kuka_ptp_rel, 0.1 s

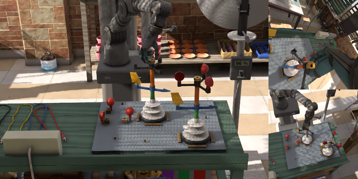R joints -28 37 2 46 -25 95 85, 532 192 1156, -12 19 -97, 51 -83 -23, 26, tips 12 19 104, 18 58 106, 3 58 105. Torso joints 587. Base. Camera 2282 200 1891, -89 -4 -45, -3 100 -3

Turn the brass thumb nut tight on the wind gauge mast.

PTP_REL {A1 3.67, A2 -2.46, A3 4.11, A4 3.88, A5 0.20, A6 -4.99, A7 -10.02}
GRIP(34.3)
SET_thumb({thumb_x 0.0, thumb_y -0.9, thumb_z 0.0})
SET_index({index_x 0.0, index_y 2.1, index_z -0.5})
